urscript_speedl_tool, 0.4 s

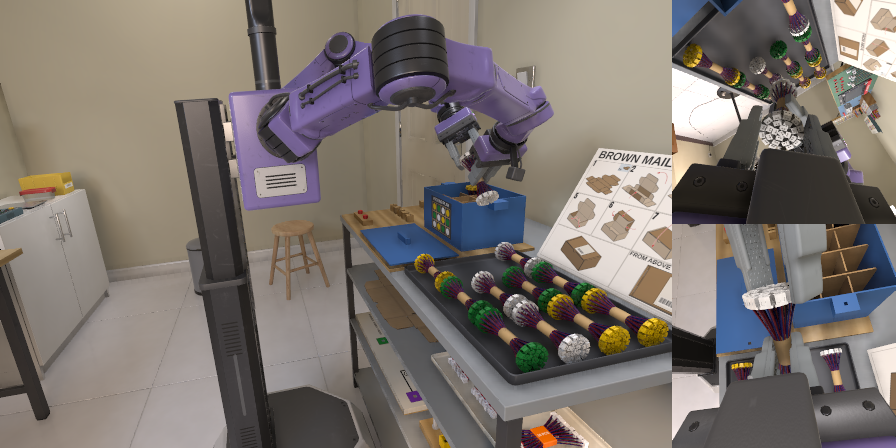R 318 178 894, -14 70 70, 98 0 20, 17. L 315 141 948, 14 71 -69, 80 -49 -35, 47. Base. Camera 407, -2 29 96, 100 7 0

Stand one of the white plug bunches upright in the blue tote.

speedl(in_tool([0.000, 0.000, 0.000, 0.00, -0.02, 0.00]), a=5) # right
rq_move(136) # right
speedl(in_tool([0.000, 0.000, 0.000, 0.00, 0.00, 0.00]), a=5) # left
rq_move(158) # left
set_base([0.000, 0.000, 0.000])
